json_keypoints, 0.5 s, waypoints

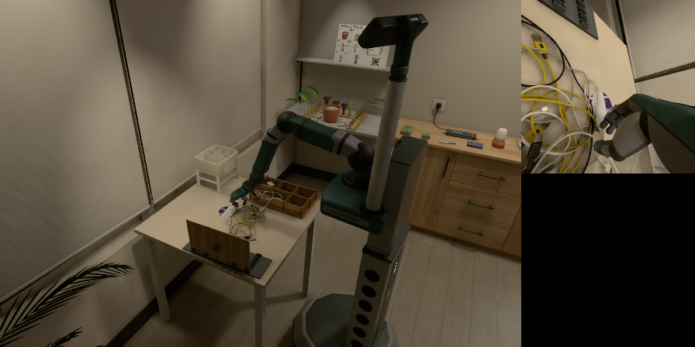R 660 34 49, 14 -38 -91, 81 58 -11, 21, tips 15 29 125, 24 65 125, 6 65 125. Base. Camera -329 1239 1151, 50 -70 -51, -82 -58 0
{"arm": {"points": [643.4, 79.8, 158.7, 643.7, 22.5, 51.3, 676.8, 46.1, 46.6], "thumb": [15.0, 28.9, 124.6], "index": [23.6, 64.6, 125.4], "middle": [6.3, 65.1, 125.4]}, "base": [0.0, 0.0, 0.000]}

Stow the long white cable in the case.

{"arm": {"points": [647.9, 71.4, 136.5, 647.6, 14.4, 29.0, 680.6, 37.2, 24.4], "thumb": [14.9, 29.0, 124.6], "index": [23.5, 64.6, 125.4], "middle": [6.3, 65.0, 124.9]}, "base": [0.1, 0.0, 0.000]}
